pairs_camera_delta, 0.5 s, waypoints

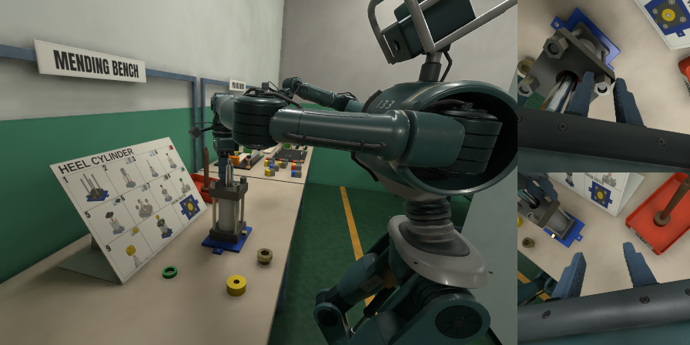R 7 -164 933, -58 81 -9, -52 -28 81, 49. L -110 8 759, -6 96 29, -27 -29 92, 27. Base. Camera 430, 5 -95 -30

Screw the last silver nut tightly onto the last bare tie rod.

L: position x=+0 y=+0 z=+0 rotation rx=-0.3 ry=+5.3 rz=+1.6 grip=-27 | base forward=+0 left=+0 turn_left=+0.0
